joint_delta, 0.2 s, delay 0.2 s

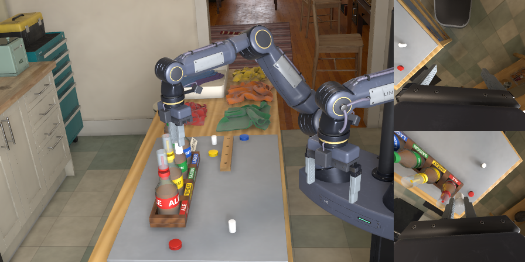R joints 19 25 14 66 -26 88 -6, 507 -383 1173, 0 0 -100, 0 100 0, 22. L joints -23 18 3 88 -19 83 30, 429 120 1189, 0 0 -100, 0 100 0, 110. Torso joints 585. Base. Camera 1246 708 1829, -54 -72 -43, -77 63 -9

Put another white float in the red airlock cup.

R531576485344493551416496 L500499500501500500500500 B500500500
